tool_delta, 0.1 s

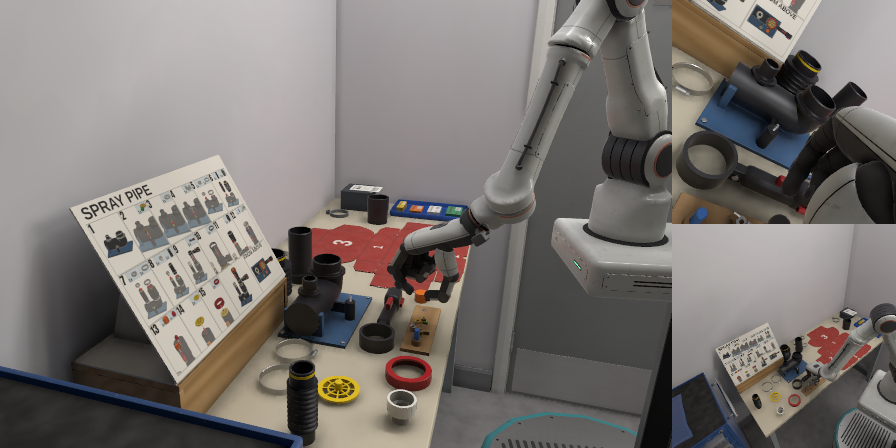R 181 504 1017, -9 99 6, -87 -11 49, 11, tips 24 43 155, 25 88 157, 9 62 105, -14 57 94, -31 55 85. Base. Camera 586, 0 32 95, 100 -1 0

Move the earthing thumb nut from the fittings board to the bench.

R498504514498502493492t501508496i502489495m500500497r500500497l501501497
